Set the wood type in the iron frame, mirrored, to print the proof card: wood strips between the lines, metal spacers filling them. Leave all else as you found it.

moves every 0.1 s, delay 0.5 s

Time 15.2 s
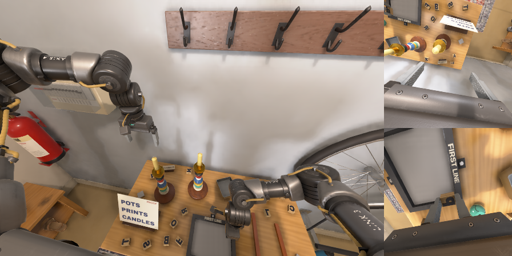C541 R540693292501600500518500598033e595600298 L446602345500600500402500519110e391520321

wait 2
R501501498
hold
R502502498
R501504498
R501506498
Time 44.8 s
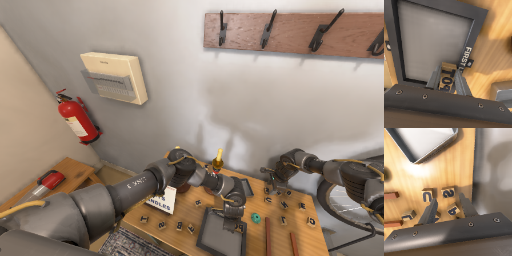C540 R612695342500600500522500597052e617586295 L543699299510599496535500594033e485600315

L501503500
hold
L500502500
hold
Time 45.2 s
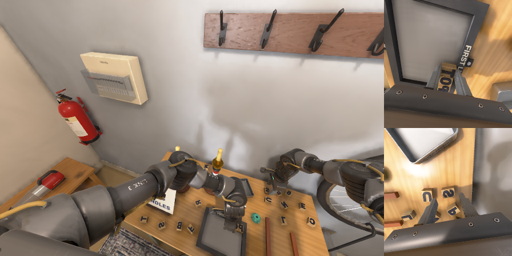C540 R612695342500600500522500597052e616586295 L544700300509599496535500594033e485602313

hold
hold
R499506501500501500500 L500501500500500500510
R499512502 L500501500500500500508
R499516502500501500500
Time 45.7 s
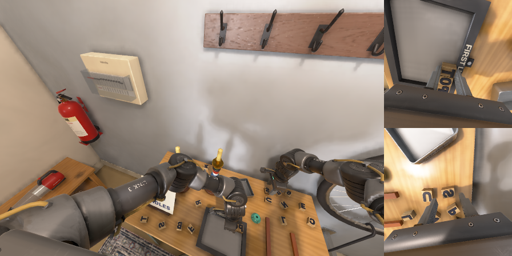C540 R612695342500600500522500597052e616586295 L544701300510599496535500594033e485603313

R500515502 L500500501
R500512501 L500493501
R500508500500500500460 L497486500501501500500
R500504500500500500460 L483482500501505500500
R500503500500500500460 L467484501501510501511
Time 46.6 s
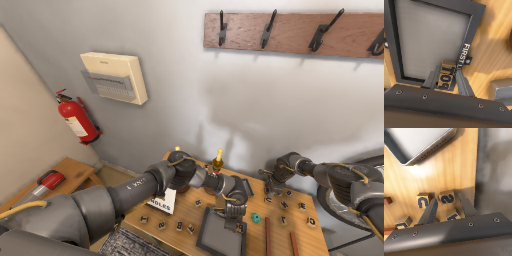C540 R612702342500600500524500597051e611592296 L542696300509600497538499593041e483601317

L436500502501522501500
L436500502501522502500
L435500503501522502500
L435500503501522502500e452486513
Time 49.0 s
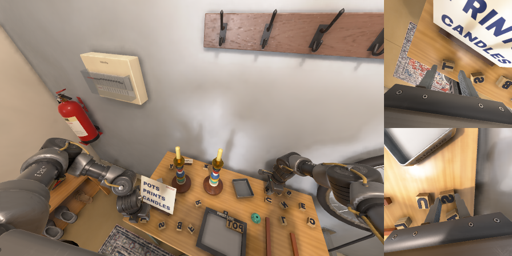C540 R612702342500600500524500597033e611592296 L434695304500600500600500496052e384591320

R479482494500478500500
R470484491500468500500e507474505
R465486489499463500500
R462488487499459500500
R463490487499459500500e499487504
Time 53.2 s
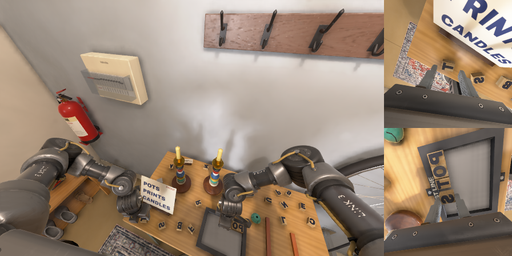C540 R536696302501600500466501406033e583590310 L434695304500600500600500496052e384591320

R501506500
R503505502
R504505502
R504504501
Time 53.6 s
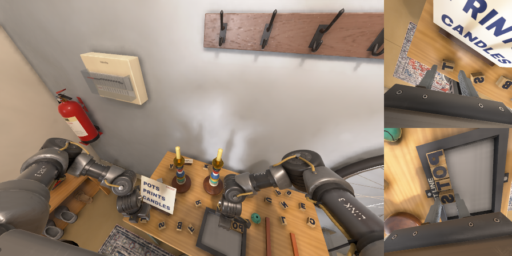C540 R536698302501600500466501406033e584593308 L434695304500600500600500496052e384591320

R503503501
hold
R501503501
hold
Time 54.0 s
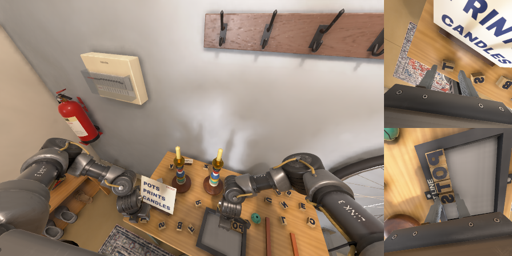C540 R537700303501600500466501406033e585595307 L434695304501600500600500496052e384591320

hold
hold
R500502501500500500510
R500502501500500500508
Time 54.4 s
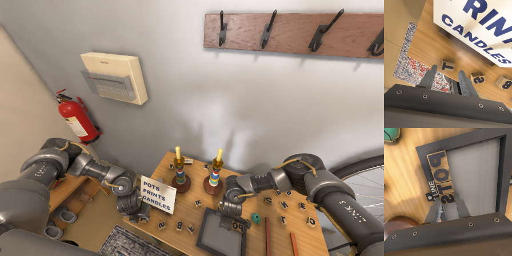C540 R538701303501600500466501406033e586595307 L434695304501600500600500496052e384591320

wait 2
R500501500
hold
R500498499
R501491499
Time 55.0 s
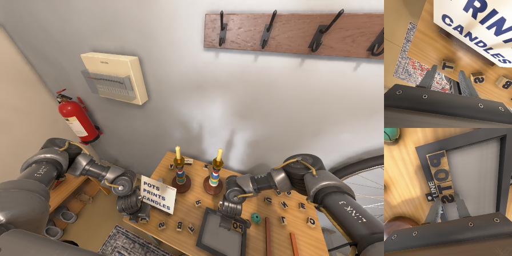C540 R538701303501600500465501406041e586595307 L434695304500600500600500496052e384591320

R506484497499501500500
R518482490499503500500
R533485481500506501511
R548491472500508501500
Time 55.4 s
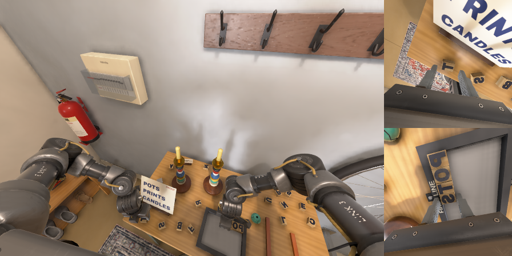C540 R538701303501600500466501406041e586595307 L434695304500600500600500496052e384591320

R557496467500510500500
R559499466500511500500e564501460
R558501466500511500500
R558501466500511500500
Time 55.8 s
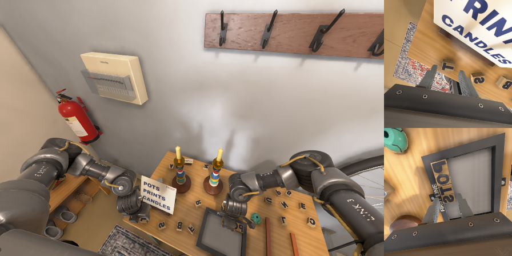C540 R544694299501600500462500408041e594590306 L435695304501600500600499496052e384591320

R559501466500511500500e561494437
R559501465500511500500e558491430
R559501465500511500500
R559500466500511500500
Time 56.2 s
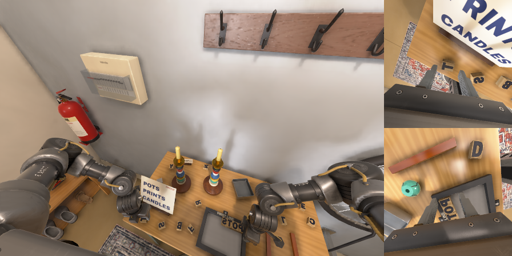C540 R567692286500600500449500414052e619590291 L434695304500600500600500496052e384591320

R558500467500511500500
R557501467500511500500
R554502469500510500500
R547504472500508500500
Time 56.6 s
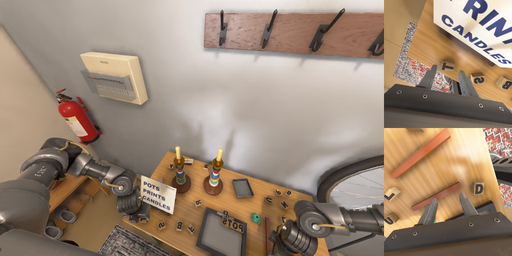C540 R590692273500600500436500423052e641587266 L434695304500600500600500496052e384591320

R538505478501507500500
R528508484500505500500
R519510490500503500500
R509510495
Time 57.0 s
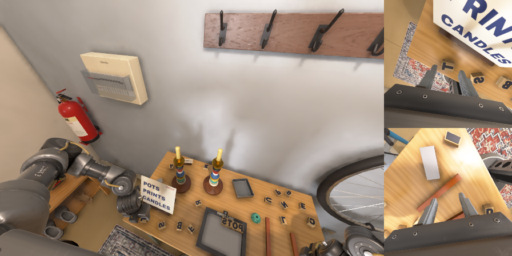C540 R613692260500600499426500433052e653578240 L434695304501600500600499496052e384591320

R504508498500501500500
R501506499
hold
hold
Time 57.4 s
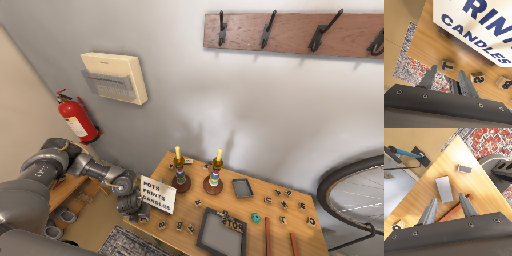C540 R625695253500600500421500439052e655575230 L434695304500600500600500496052e384591320

hold
R500506501
R500511501
R500514501500499499500
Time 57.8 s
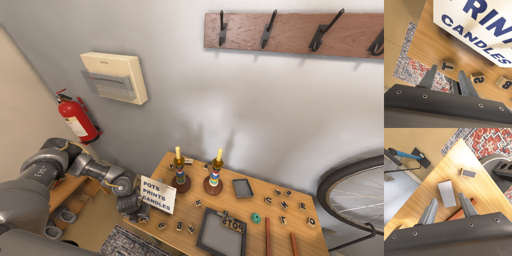C540 R627697252500600500420500439052e655576230 L434695304500600500600500496052e384591320

R501513500
R500510500
R501506500
R500503501
hold
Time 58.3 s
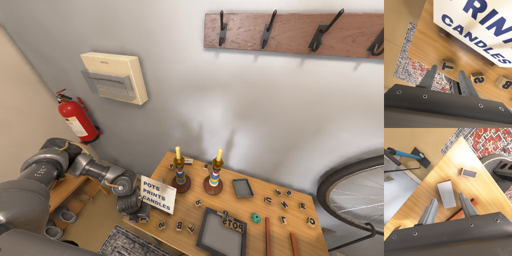C540 R627699252500600500421500439052e654578231 L434695304500600500600500496052e384591320

R500502500
R500502500500500500460
R500501500500500500460
R500501500500500500460
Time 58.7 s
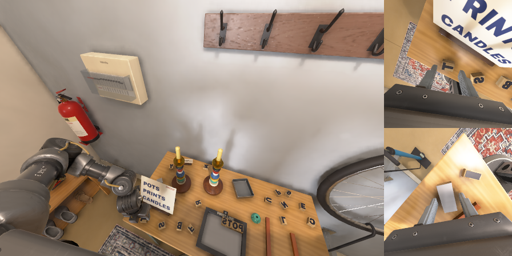C540 R627702253501600500421501439052e654580233 L434695304500600500600500496052e384591320

R500501500500500500460
R500501500500500500490
R500501500500500500490
R500501500500500500490
hold
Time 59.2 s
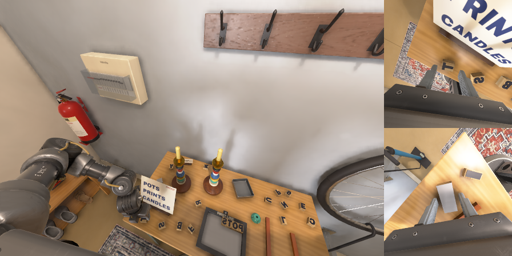C540 R627702253501600500421500439036e654580233 L434695304500600500600500496052e384591320

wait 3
R499493500
R496485502
R482480509500498500500
R466481517500495500500
R449486527500492500500
R441492532500491500500
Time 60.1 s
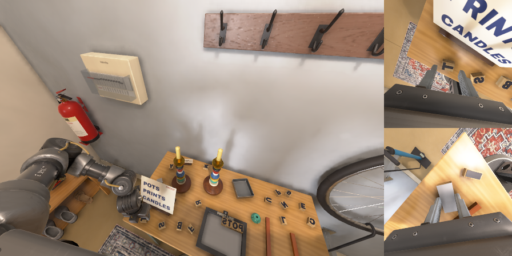C540 R627702253501600500421500439033e654580232 L434695304500600500600500496052e384591320

R436496536500490500500
R435497536500489500500e470523570
R435498534500489500500e461520575
R435497534500489500500
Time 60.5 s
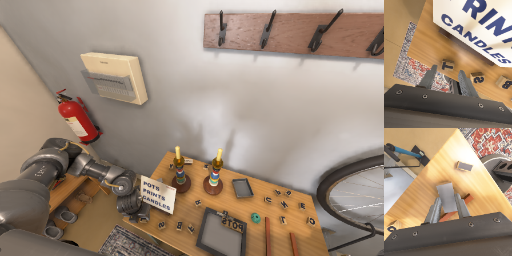C540 R618695257501600500424501435033e653580238 L434695304500600500600500496052e384591321

R435497534499490500500
R435497535499490500500
R436498534500490500500
R435498534500489500500
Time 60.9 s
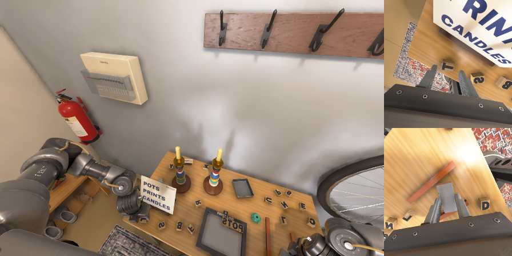C540 R593693271501600500434501425033e641589263 L434695304500600500600500496052e384591320

R435498534500489500500e434500546
R436498534500490500500e435497539
R442499531501491500500e442497529
R451501526501493500500e451498520
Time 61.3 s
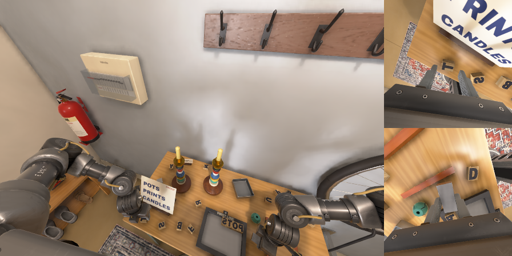C540 R567691284501600500445500417033e619595289 L434695304500600500600500496052e384591320

R463504520501494501500
R474507514500496501500
R485509508
R492509504500499500500
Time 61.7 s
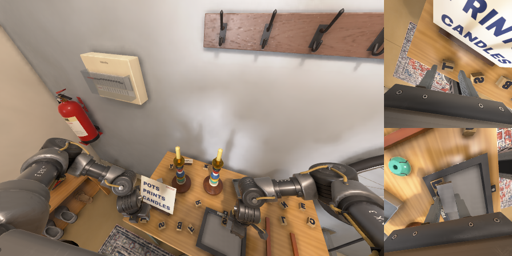C540 R541690298501600500457500410033e593596304 L434695304500600500600500496052e384591320

R497507502
R499504501
R500502500
hold
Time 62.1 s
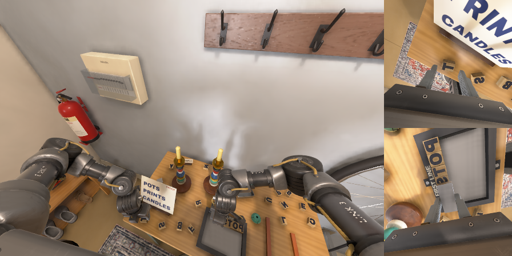C540 R527692305500600500464500407033e581597307 L434695304501600500600500496052e384591320

hold
hold
R501501499500499500500
R501501499500498500500
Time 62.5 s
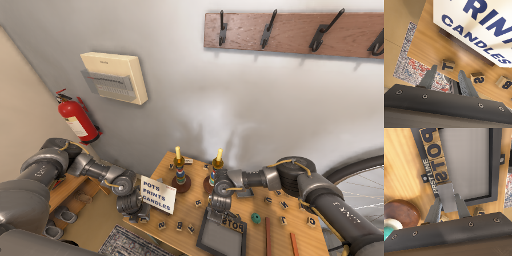C540 R526694306501600500464500407033e580598307 L434695304501600500600499496052e384591320

R501503499
R500504500
R500506500
R500506500
R500507500
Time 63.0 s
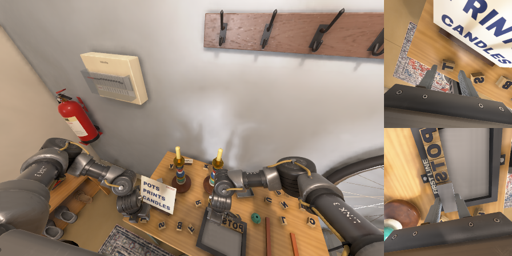C540 R526694305501600500466500406033e580598307 L434695304500600500600500496052e384591320

R500507500
R500507500
R500507500
R500507500
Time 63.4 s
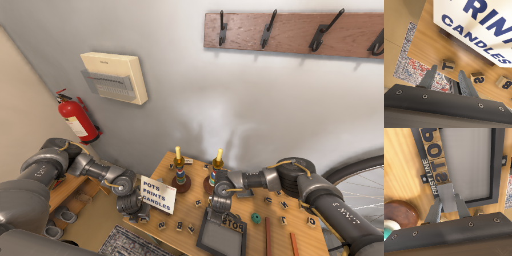C540 R526696305501600500466500406033e580599306 L434695304500600500600500496052e384591320

R501506500
R502506501
R503505502
R502504502
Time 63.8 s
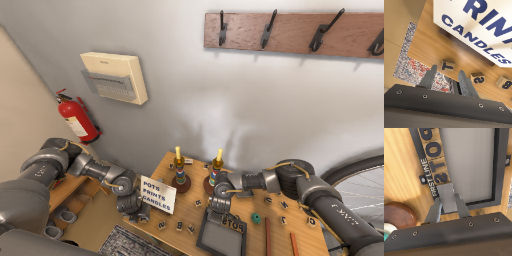C540 R526698306500600500466500406033e580601306 L434695304500600500600500496052e384591320

R502503502
R502503501
R502503500
hold
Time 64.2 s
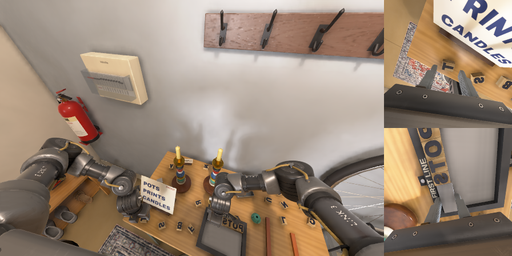C540 R527700306500600500466500406033e580602305 L434695304500600500600500496052e384591320

hold
R500501500
hold
hold
hold
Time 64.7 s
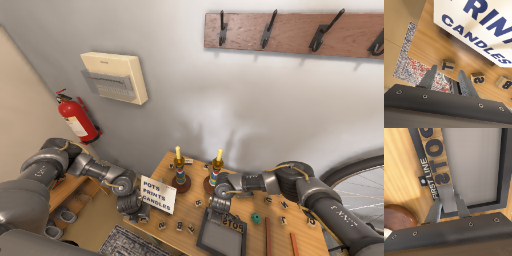C540 R527701307500600500466500406033e580602305 L435695304501600500600499496052e384591320

R501501500500500500510
R501501500500500500508
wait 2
R500500500
R501494500
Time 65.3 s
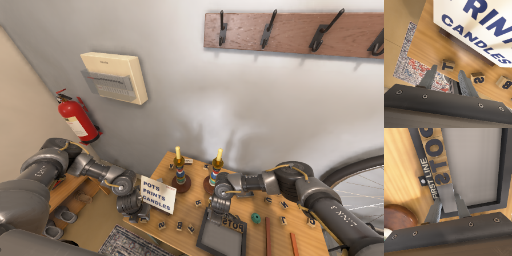C540 R527701306500600500466500406033e580602305 L434695304501600500600500496052e384591320

R504486499500502500500
R516483494500508500500
R531484488500515500494
R545490482500521500500
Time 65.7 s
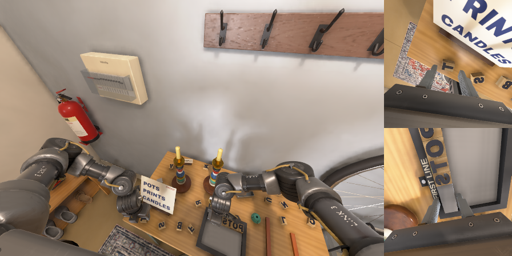C540 R527701306501600500466500406041e580602305 L434695304500600500600500496052e384591320

R554496479500525500500
R557500477500528500500
R556501477500529500500
R555501477500530500500
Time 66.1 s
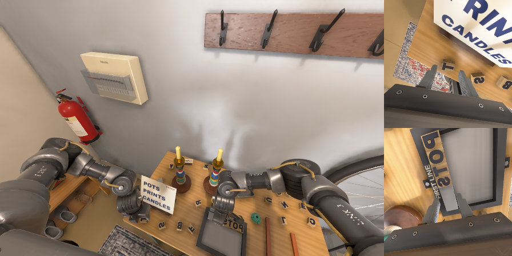C540 R533694304501600500457500410039e588599304 L435695304501600500600499496052e384591320

R555501478500530500500
R555501478500529500500e551487459
R556501477500529500500
R556501477500529500500
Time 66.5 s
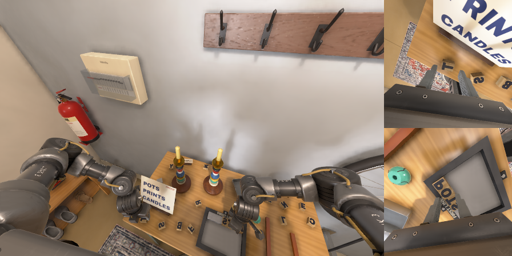C540 R555693296501600500427501431035e609598294 L434695304500600500600500496052e383591320

R556501478500529500500
R555501478500528500500
R554502478500528500500
R549503480500525500500
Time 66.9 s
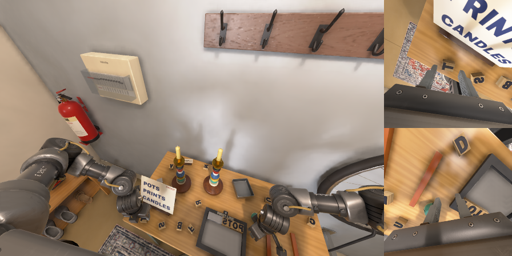C540 R577693287501600500406501466035e630594278 L434695304501600500600499496052e384591320

R542505483500521500500
R533507488500515500500
R523510491500511500500
R513510495500506500500e503496493
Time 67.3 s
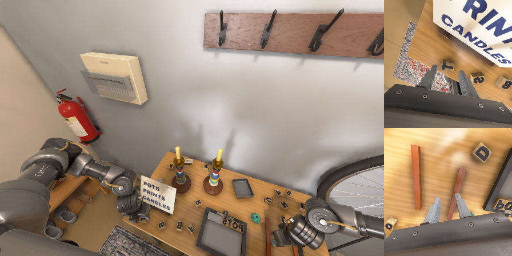C540 R599693278500600500400500505035e645588257 L434695304501600500600499496052e384591320

R507510497500503500500
hold
R500504500
hold
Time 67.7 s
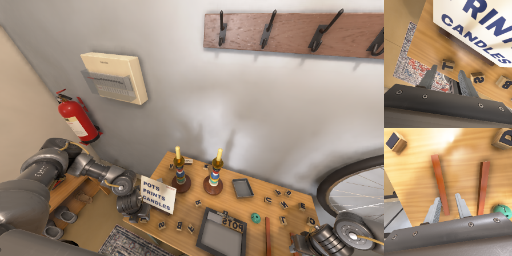C540 R613695273500600500404500528035e650585245 L434695304500600500600500496052e384591320

hold
hold
R500507500
R500513500
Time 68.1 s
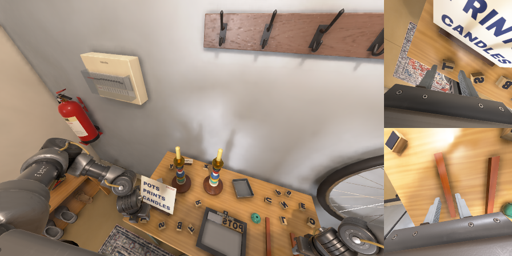C540 R614698272500600500405500531035e650585245 L434695304500600500600500496052e384591320

R500516500
R500516501500501500500
R500512501
R500508501
hold
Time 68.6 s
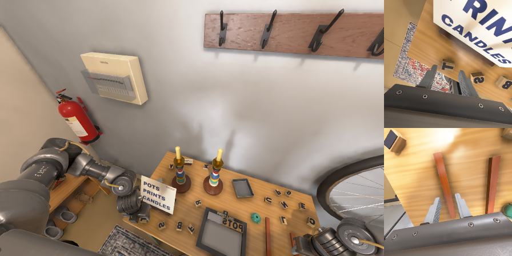C540 R614700272500600500405500531035e649587246 L434695304500600500600500496052e384591320

R500502499
hold
R500501499500500500465
hold
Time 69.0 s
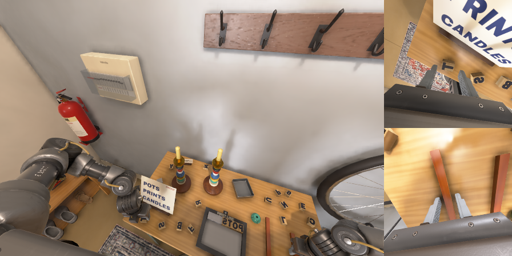C540 R614704273500600500405500532035e648590247 L434695304500600500600500496052e384591320

hold
hold
hold
hold
hold
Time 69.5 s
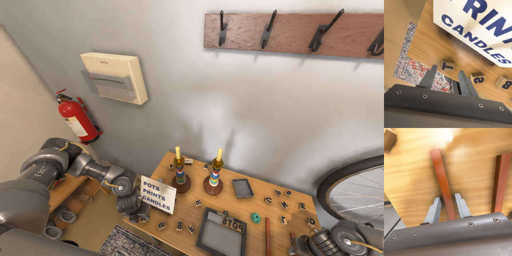C540 R614705273500600500405500532035e648590247 L434695304500600500600500496052e384591320

hold
R499494500
R496486501500501499500
R483482505500508499500
R467484509500515500500
R452489513500523500500e487510530
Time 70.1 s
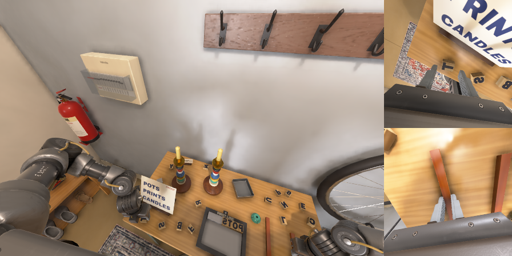C540 R614705273500600500405500532016e648590247 L434695304500600500600500496052e384591320

R444493515500528500500e479516540
R443496516500532500500
R445497515500534500500
R447499514500536500500
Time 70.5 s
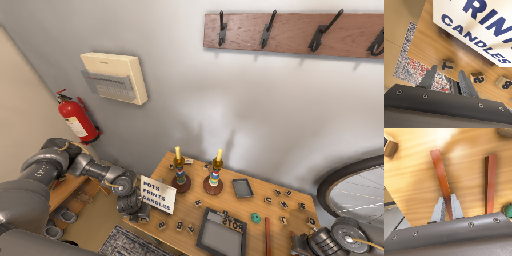C540 R608698274501600500409501541016e648589249 L434695304500600500600500496052e384591320

R448499514500538500500
R450500514500539500500
R450500514500539500500e459515537
R448500514500537500500e454509541
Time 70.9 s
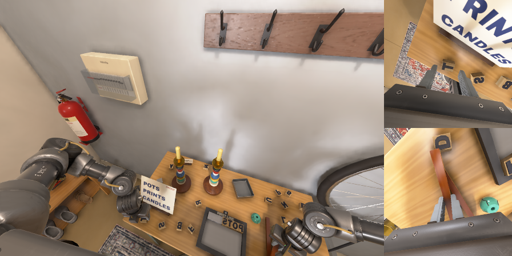C540 R586696280501600500433500574016e638596264 L434695304500600500600500496052e384591320

R447500514500536500500e449500546
R450502513500531500500e449496542
R455504511500526500500e452495535
R464507508500519500500e461497525
